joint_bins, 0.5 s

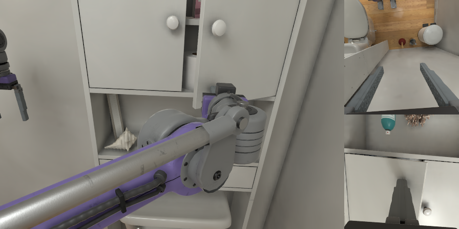R joints 54 -13 82 -90 -53 91, 438 -447 1369, 100 -1 -9, 1 100 1, 0. L joints 0 57 29 0 84 0, 553 177 1210, 0 0 -100, 0 100 0, 80. Torso joints 319. Camera -78 -355 1551, 90 2 -44, 3 -100 4

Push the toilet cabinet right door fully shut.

84 141 127 128 182 129 0 128 128 128 128 128 128 255 128
